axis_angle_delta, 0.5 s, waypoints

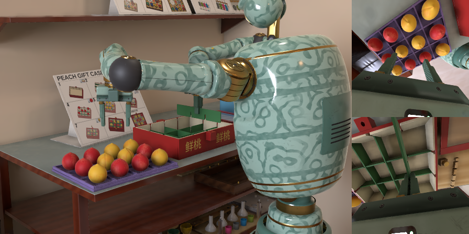R 490 -56 124, -1 0 -100, 2 -100 0, 3. L 445 388 159, 1 0 -100, -70 -71 0, 68. Base. Camera -762 1310 523, 69 -69 -22, -70 -71 0

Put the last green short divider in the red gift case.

right position: 0.1 0.0 -1.3; rotation: 0.09 1.00 0.00 2.8; gripper: 0.0
left position: 0.0 0.0 0.0
base: 0.0 0.0 0.0
